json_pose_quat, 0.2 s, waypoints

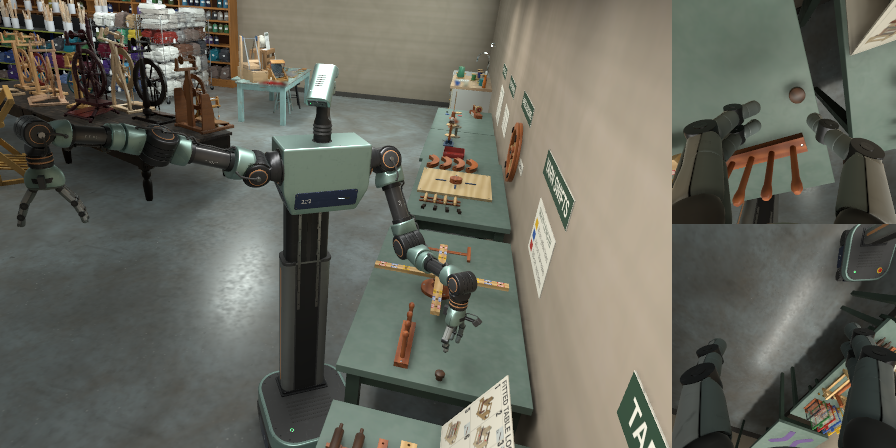R 261 -811 596, 0 0 -100, 0 100 0, 126, tips 0 -75 146, 12 74 147, -12 74 147. L 537 312 143, 0 0 -100, 55 -83 0, 51, tips 0 34 145, 12 -34 147, -12 -34 146. Base. Camera 1579 -525 1170, -84 33 -43, 34 94 5
{"right": {"position": [0.261, -0.811, 0.596], "rotation": [0.000, 0.000, -1.000, 0.000], "gripper": 0.126, "thumb": [0.000, -0.075, 0.146], "index": [0.012, 0.074, 0.147], "middle": [-0.012, 0.074, 0.147]}, "left": {"position": [0.537, 0.312, 0.143], "rotation": [0.001, 0.958, 0.288, 0.001], "gripper": 0.051, "thumb": [0.000, 0.034, 0.145], "index": [0.012, -0.034, 0.147], "middle": [-0.012, -0.034, 0.146]}, "base": [0.000, 0.000, 0.000]}

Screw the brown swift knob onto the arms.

{"right": {"position": [0.262, -0.812, 0.595]}, "left": {"position": [0.540, 0.307, 0.126], "rotation": [0.001, 0.958, 0.287, 0.001], "gripper": 0.049, "thumb": [0.000, 0.032, 0.145], "index": [0.012, -0.031, 0.146], "middle": [-0.012, -0.032, 0.146]}}
